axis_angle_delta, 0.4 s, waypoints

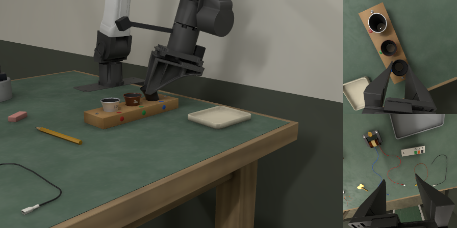R 400 -296 127, 3 1 -100, 2 100 1, 75. L 322 224 49, -13 -25 -96, -86 50 -1, 36. Camera 998 -303 248, -72 63 -29, 66 75 0

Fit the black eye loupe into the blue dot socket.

right position: 0.0 0.0 0.0
left position: 0.3 0.5 -0.3; rotation: -0.84 0.54 0.01 11.0; gripper: 2.6
